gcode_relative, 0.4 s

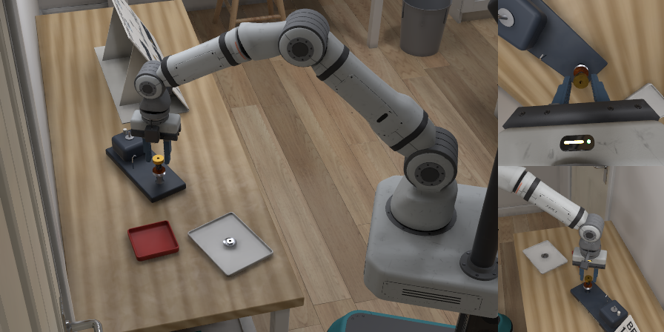R 700 0 97, 0 0 -100, -100 -6 0, 35. Camera 166 1500 1356, 16 -76 -63, -98 -21 1

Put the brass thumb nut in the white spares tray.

G91 G1 X0.1 Y-0.3 Z-0.4 A0.0 B-0.2 C-7.1 S19.3
